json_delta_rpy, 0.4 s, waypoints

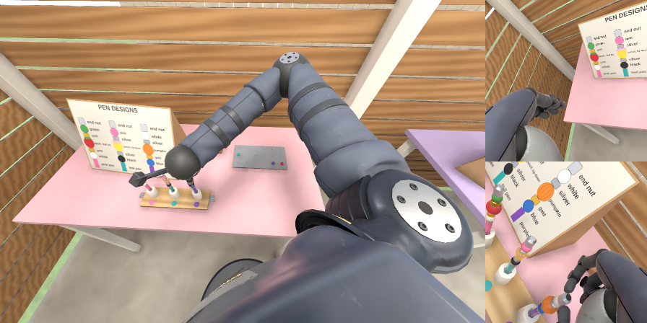R 459 -59 158, 0 -1 -100, 99 -16 0, 9, tips 17 30 107, 19 62 108, 7 45 62, -10 42 56, -22 42 51. L 445 354 441, 0 0 -100, -100 0 0, 96, tips 15 12 123, 21 -106 124, 4 -106 125, -13 -107 122, -28 -104 102. Base. Head -34 52. Camera 113 -41 620, 51 -35 -79, -56 -83 0

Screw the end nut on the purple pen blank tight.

{"right": {"position": {"x": 1.4, "y": 0.5, "z": 0.1}, "rotation": {"roll": 0.2, "pitch": 0.1, "yaw": 46.4}, "thumb": {"thumb_x": 0.1, "thumb_y": 0.2, "thumb_z": -1.1}, "index": {"index_x": -1.0, "index_y": 1.6, "index_z": -1.0}, "middle": {"middle_x": 0.0, "middle_y": -2.2, "middle_z": 9.9}, "ring": {"ring_x": 0.0, "ring_y": -1.0, "ring_z": 6.0}, "little": {"little_x": 1.0, "little_y": -2.2, "little_z": 6.3}}, "left": {"position": {"x": -0.2, "y": -0.5, "z": 0.3}, "rotation": {"roll": 0.1, "pitch": 0.0, "yaw": 0.0}}}
